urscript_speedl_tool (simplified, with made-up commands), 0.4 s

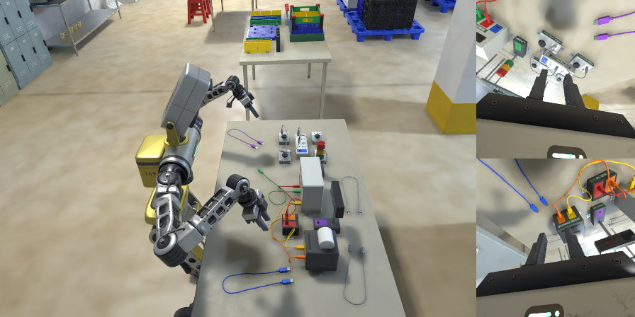R 35 956 876, 42 91 2, 21 -11 97, 34. L 30 951 1638, 53 84 -12, -14 23 96, 31. Base. Camera 1208, -4 60 80, 100 7 0

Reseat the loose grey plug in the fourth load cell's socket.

right: speedl(in_tool([0.022, -0.234, -0.016, 0.12, 0.15, 0.01]), a=5)
right: rq_move(176)
left: speedl(in_tool([0.000, 0.000, 0.000, 0.00, 0.00, 0.00]), a=5)
left: rq_move(184)
set_base([0.000, 0.000, 0.000])
